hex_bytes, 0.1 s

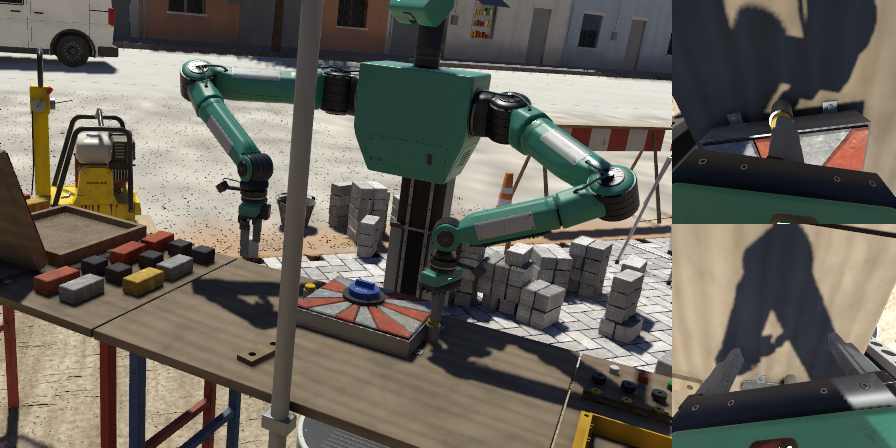R -169 608 1700, 0 100 0, 15 0 99, 110. L 306 680 1506, 0 100 -2, -69 -1 -73, 0. Base. Camera 748, 3 30 95, 100 -9 0

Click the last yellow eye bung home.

8027FB802800800800000802804802800800800FFF800800800
